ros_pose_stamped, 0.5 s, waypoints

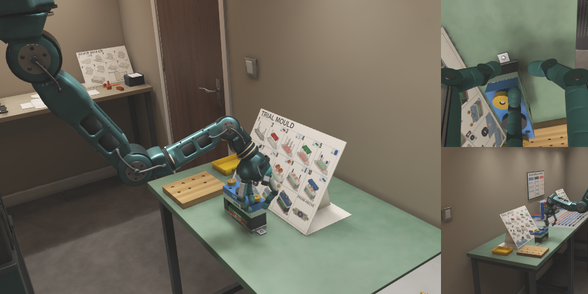R 553 -102 121, 0 0 -100, -74 68 0, 37, tips 0 -28 152, 24 14 152, -21 12 151. Base. Camera 17 -977 746, 41 82 -39, 88 -47 -7
pose: {position: {x: 0.5529, y: -0.1020, z: 0.1212}, orientation: {x: 0.403, y: -0.915, z: -0.001, w: 0.001}}
gripper: {position: 0.0367}
thumb: {thumb_x: 0.0000, thumb_y: -0.0277, thumb_z: 0.1519}
index: {index_x: 0.0243, index_y: 0.0140, index_z: 0.1521}
middle: {middle_x: -0.0208, middle_y: 0.0120, middle_z: 0.1507}
base: {forward: 0.0000, left: 0.0000, turn_left: 0.000}

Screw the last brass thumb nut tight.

pose: {position: {x: 0.5775, y: -0.0774, z: 0.1211}, orientation: {x: 0.404, y: -0.915, z: 0.000, w: 0.003}}
gripper: {position: 0.0395}
thumb: {thumb_x: 0.0000, thumb_y: -0.0270, thumb_z: 0.1519}
index: {index_x: 0.0238, index_y: 0.0138, index_z: 0.1520}
middle: {middle_x: -0.0238, middle_y: 0.0140, middle_z: 0.1517}
